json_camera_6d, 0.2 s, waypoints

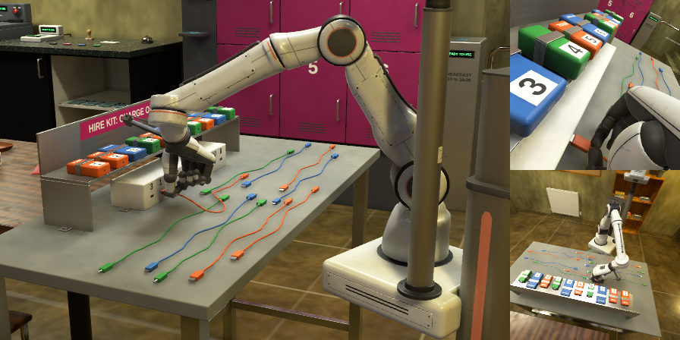R -200 66 1792, -16 92 35, 40 -26 88, 0, tips 24 56 155, 26 76 158, 9 61 105, -14 57 93, -30 56 84. Base. Camera 1401, 0 -96 -28
{"arm": {"position": [-0.200, 0.066, 1.792], "rotation": [-0.900, -0.283, 0.332, 0.405, -0.258, 0.877], "gripper": 0.000, "thumb": [0.024, 0.056, 0.155], "index": [0.026, 0.076, 0.158], "middle": [0.009, 0.061, 0.105], "ring": [-0.014, 0.057, 0.093], "little": [-0.030, 0.056, 0.084]}, "base": [0.000, 0.000, 0.000]}

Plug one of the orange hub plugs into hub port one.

{"arm": {"position": [-0.207, 0.064, 1.794], "rotation": [-0.901, -0.284, 0.327, 0.401, -0.259, 0.879], "gripper": 0.000, "thumb": [0.025, 0.059, 0.153], "index": [0.027, 0.069, 0.155], "middle": [0.009, 0.062, 0.102], "ring": [-0.014, 0.057, 0.091], "little": [-0.029, 0.056, 0.082]}, "base": [0.000, 0.000, 0.000]}
